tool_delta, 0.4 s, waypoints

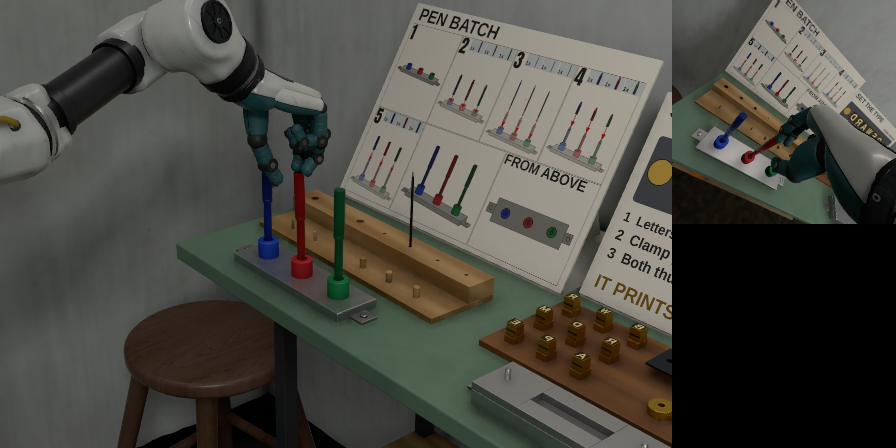R -52 421 1119, 11 99 6, 77 -12 63, 22, tips 15 28 125, 24 64 125, 7 66 125, -10 40 66, -22 40 59. Base. Camera 579, 0 40 92, 100 0 0

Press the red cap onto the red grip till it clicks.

R498498507502500500501t500499500i500502501m500501500r500500500l500500500 B500500500
